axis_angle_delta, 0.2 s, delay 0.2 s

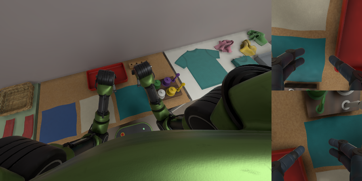R 450 -129 152, 1 0 -100, -100 1 -1, 51, tips 0 -35 145, 12 33 146, -12 34 146. L 450 60 153, 0 1 -100, 100 0 0, 51, tips 0 35 146, 12 -34 147, -12 -34 147. Base. Camera 90 -17 795, 41 -10 -91, -25 -97 0

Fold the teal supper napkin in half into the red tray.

right position: 0.1 0.3 0.0; rotation: -0.86 0.28 0.42 0.1; gripper: 5.1; thumb: 0.0 0.0 0.0; index: 0.0 0.0 0.0; middle: 0.0 0.0 0.0
left position: 0.1 0.2 -0.1; rotation: -0.72 0.37 0.58 0.1; gripper: 5.1; index: 0.0 0.1 0.0; middle: 0.0 0.0 0.0
base: -0.2 -4.4 3.5
